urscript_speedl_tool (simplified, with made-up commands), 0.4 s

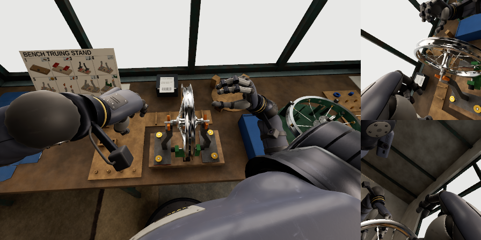R 107 335 296, -99 -3 -10, 3 -100 0, 44, tips 15 17 124, 24 76 125, 6 77 125, -10 40 66, -21 39 60. L -121 353 226, -12 97 19, -58 9 -81, 28, tips 15 -17 124, 15 -77 125, 6 -44 74, -10 -40 66, -21 -39 60. Base. Head -27 57. Camera 693, 0 84 55, 100 0 0

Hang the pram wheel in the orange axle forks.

halt
